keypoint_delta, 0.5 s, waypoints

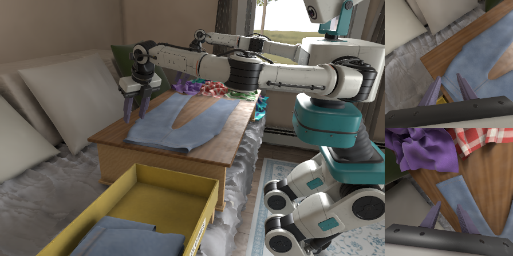R -61 331 1438, -41 88 -22, 61 9 -78, 50. L -200 338 896, -26 91 33, 75 -2 66, 50. Base. Camera 1184, 1 39 92, 100 -2 0

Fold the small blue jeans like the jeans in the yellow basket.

R496543512507503526460490510 L494538497496496504497493517 B500500500
